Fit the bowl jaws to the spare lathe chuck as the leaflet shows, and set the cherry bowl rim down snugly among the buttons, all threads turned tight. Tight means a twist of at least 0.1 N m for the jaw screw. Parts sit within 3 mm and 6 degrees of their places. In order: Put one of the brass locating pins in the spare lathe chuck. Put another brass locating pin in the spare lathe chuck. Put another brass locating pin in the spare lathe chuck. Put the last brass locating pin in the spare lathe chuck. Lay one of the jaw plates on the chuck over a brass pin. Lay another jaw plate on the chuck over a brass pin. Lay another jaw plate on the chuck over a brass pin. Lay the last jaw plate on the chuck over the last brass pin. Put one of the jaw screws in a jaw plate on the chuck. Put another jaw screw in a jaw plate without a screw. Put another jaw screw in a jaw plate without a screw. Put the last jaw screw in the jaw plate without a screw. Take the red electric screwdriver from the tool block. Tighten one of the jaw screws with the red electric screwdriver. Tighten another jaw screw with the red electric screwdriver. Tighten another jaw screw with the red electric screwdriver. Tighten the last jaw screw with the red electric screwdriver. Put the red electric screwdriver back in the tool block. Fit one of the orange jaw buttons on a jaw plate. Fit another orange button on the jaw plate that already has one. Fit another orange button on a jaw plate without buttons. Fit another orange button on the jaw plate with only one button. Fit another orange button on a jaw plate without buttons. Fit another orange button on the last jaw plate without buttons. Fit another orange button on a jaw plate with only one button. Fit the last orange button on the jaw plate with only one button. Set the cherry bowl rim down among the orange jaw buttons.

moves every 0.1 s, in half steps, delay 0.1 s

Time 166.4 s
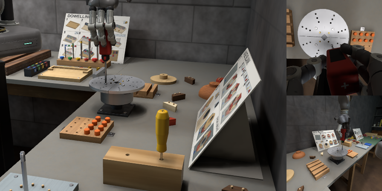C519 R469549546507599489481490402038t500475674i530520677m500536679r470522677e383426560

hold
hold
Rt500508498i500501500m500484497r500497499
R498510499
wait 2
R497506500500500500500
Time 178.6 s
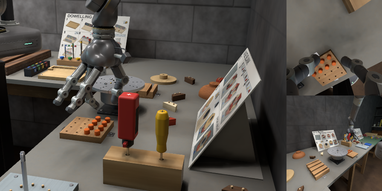C519 R474583474499600498425498434041t500460676i530622660m500524678r470624657e430454541

R482550532501512498500t500512500
R481550530501512498500t500501500m500498500
R482550529501510498500t500505499i500501499m500490497r500497503
R485550528501510498500t500503500i500503497m500501500r500501500
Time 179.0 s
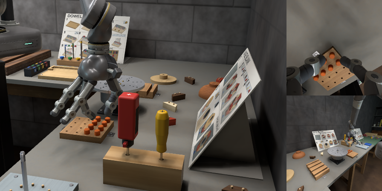C519 R470594481500600499419499441029t500468676i530621660m500520678r470624657e433456542

R488550521501508498500t500505500
R492550514500506500500t500504500m500505501r500501499
R495540507t500503499i500503497m500495498r500499501
R498530503t500508497i500499500m500485495r500494505
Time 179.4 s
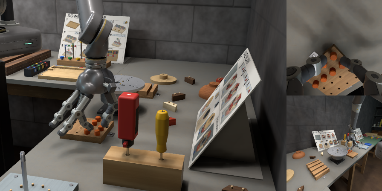C519 R468604484500600500416499445026t500473676i530621661m500522678r470624657e435460541

R500516500t500502500i500504496m500498500r500499500
R500506500t500500501i500503497m500507502r500502499
R502502501i500507493m500510504
R500502500m500506502
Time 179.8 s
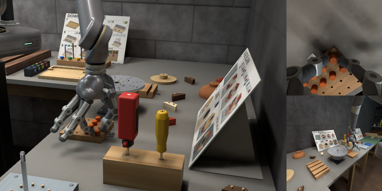C519 R468607485500600500416500445021t500475675i530618663m500520677r470623658e437462540

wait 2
Rt500504500m500495499
Rm500494499
Rt500505500m500494500
Rt500505500m500495500
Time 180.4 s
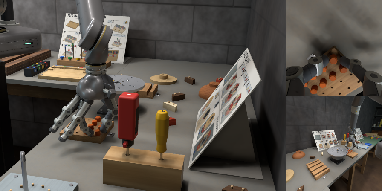C519 R468607485500600499416500445018t500478676i530619662m500519678r470625657e437462540

Rm500495500
Rt500501499m500496498r500499501
Rt500505498i500503497m500491496r500495504
Rt500508496i500499501m500486494r500493506
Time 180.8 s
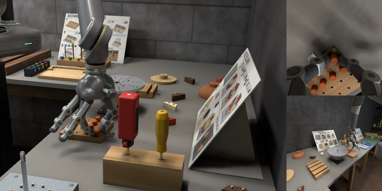C519 R468607485500600499416500445015t500479676i530618662m500517678r470623658e437462540

R500498500t500509497i500495504r500492506
R500486500t500510497i500494504m500486495r500492506
R499470502t500509497i500494504r500492506
R500458507i500494504r500492505
